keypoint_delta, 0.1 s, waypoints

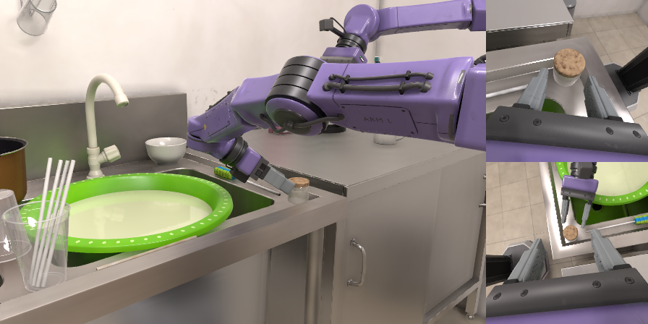R 179 111 990, -50 77 -40, -62 0 78, 70. L 89 297 937, 79 58 21, 25 0 -97, 56. Camera 725, 0 26 97, 100 0 0

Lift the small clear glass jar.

R500500501501499498500499497 L522521508499500496502500497
